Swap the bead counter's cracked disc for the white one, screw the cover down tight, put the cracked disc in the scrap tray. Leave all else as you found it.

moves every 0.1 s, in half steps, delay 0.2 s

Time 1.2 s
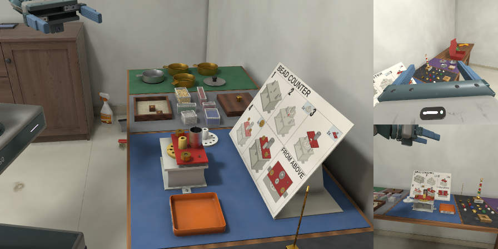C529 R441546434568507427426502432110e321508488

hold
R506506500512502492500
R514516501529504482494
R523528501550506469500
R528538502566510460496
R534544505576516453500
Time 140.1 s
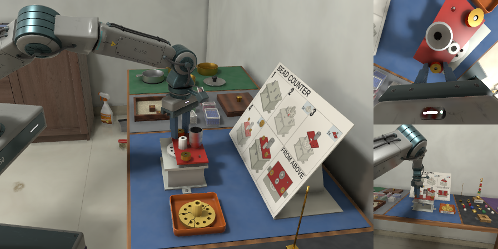C529 R496637475499600500449499414037e417555446

R499500501500384500500
R499500501500408500500
R500500500500450500500
hold
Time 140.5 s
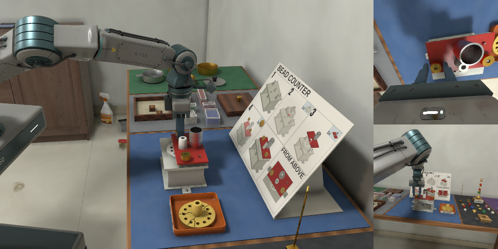C529 R496637475499600500527500404037e417559442

hold
R500500500501502501478
hold
R500500500500500500500
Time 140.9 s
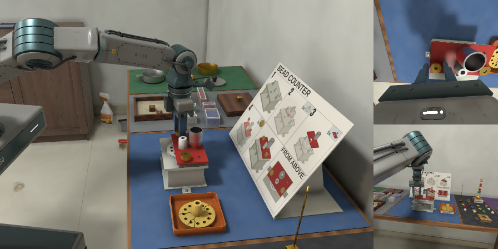C529 R496637475499600500529501404026e417559442

hold
R500500500500524500500
R500500500500568500500e500492506
R500502500500602500500
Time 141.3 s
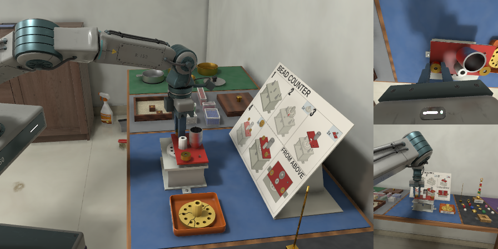C529 R496637475499600500518500402026e417559442

R500502500500616500500
R500502500500618500500
R500502500500618500500
R500500500500618500500
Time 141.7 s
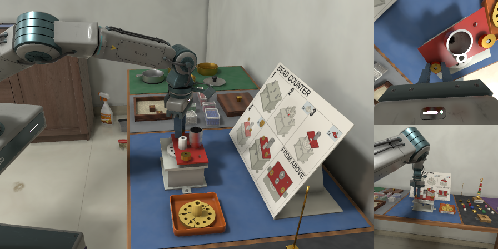C529 R496637475499600501442500419026e417555446

R500500500500618500500e497484521
R500500500500618500500
R500500500499618501500
R500500500499618501500
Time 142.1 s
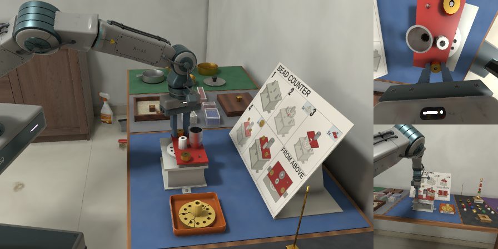C529 R496637475499600501403499477026e416551451

R500500500500616500500
R500500500500616500500
R500500500499618501500
R500500500499618501500e500490527
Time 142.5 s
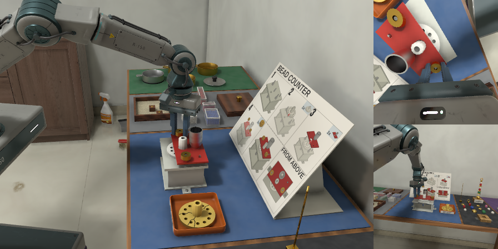C529 R496638475499600501417499556026e416548457

R500500500500618500500
R500500500500618500500
R500500500500618500500
R500500500500616500500
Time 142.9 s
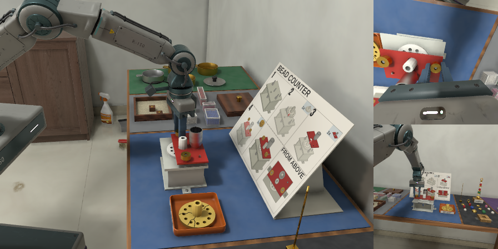C529 R496638475499600500485499599026e416546463

R500500500500616500500
R500500500500618500500
R500500500500618500500
R500500500500618500500
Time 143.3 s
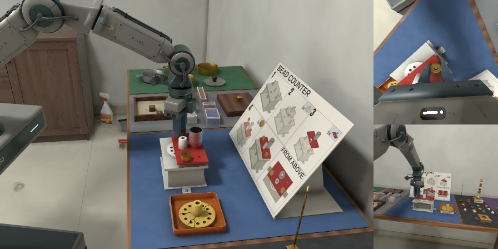C529 R496638475499600500570500571026e416544469

R500500500500618500500e500498527
R500500500500618500500
R500500500500616500500
R500500500499616501500
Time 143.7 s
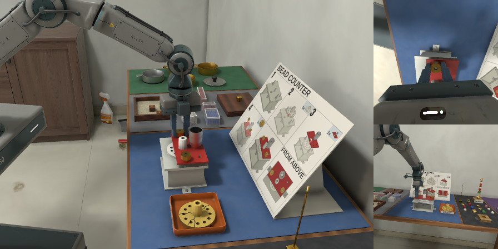C529 R496638475499600501600501497026e416543475

R500500500499618501500
R500500500500618500500
R500500500500618500500
R500500500500618500500
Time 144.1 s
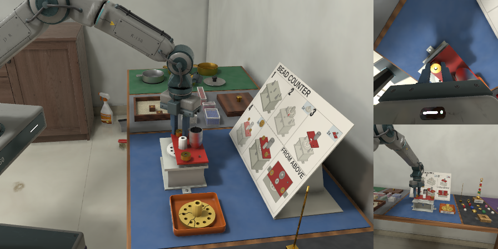C529 R496638475499600500573501432026e416543482

R500500500500618500500
R500500500500594500500
R500500500500550500500
hold
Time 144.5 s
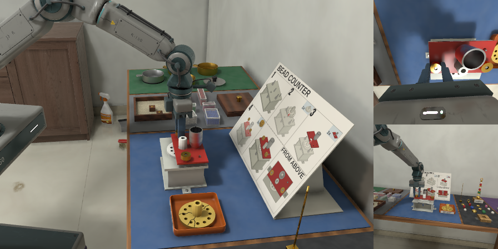C529 R496638475499600500506500400026e417545488

R500500500500506500500
hold
hold
R500500500500502500525
hold
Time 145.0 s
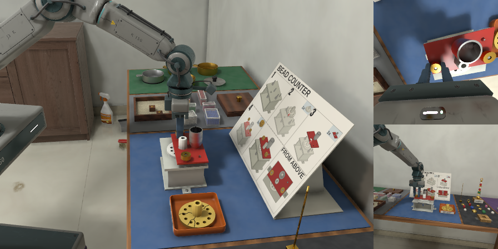C529 R496638475499600500499500400025e417545489

hold
hold
hold
R500488500e498498510
R497474500e492492518
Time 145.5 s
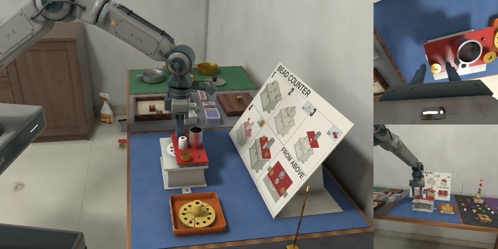C529 R496638475499600500499500400050e417545489

R496456501499500493500
R494450500498498486504
R492454500500494476500
R489466499499492469500
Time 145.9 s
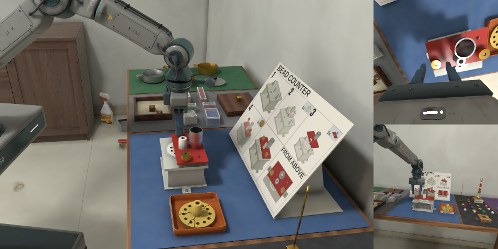C529 R496629475506600500499500400054e413540492

R486476499498492464500
R486478499498494464505
R487478501496494466500
R487478501496492466503
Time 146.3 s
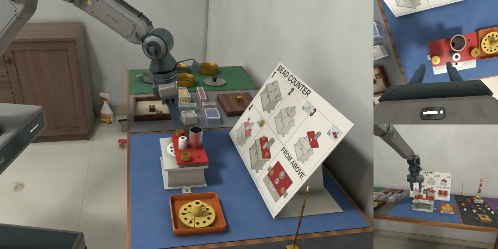C529 R493625475527596499504498400059e401528491

R486478502496492466500
R486476499498494464503
R486476499495494464500
R486476499495494464500
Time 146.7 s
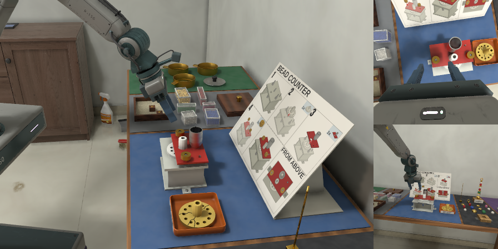C529 R491620475552585499508494401065e390520488

R484478501493494466500
R485476498493496466504
R486476499495496467500
R489478499496496471500
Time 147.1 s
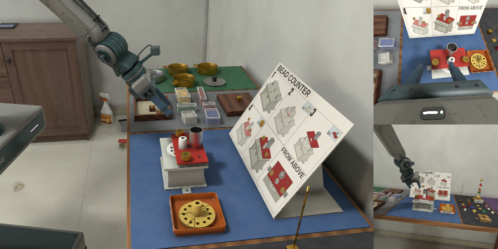C529 R488616475569572498510487401069e381515478

R493486501498496483500
R498494504
hold
hold
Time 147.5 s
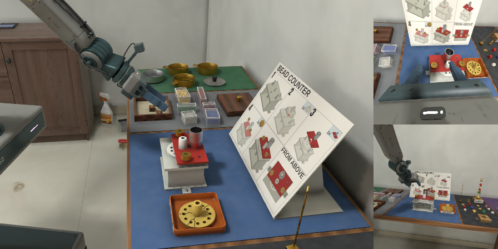C529 R486613475578562498510484402069e378514470

hold
hold
hold
hold
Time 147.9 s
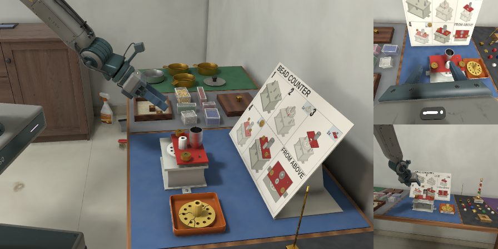C529 R486613475578562498510484402069e378514470

hold
hold
hold
hold
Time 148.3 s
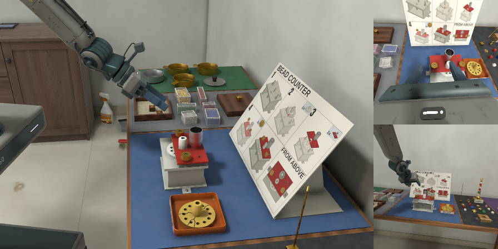C529 R486613475578562498510484402069e378514470

done
